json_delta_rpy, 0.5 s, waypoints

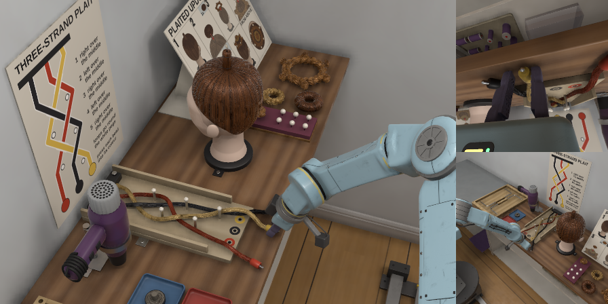R 422 -453 16, 39 -1 -92, 4 100 1, 24. Camera 213 360 1056, 26 -67 -69, -94 -35 -1

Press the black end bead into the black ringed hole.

{"arm": {"position": {"x": 0.6, "y": 1.2, "z": 0.8}, "grip": 0.30}}
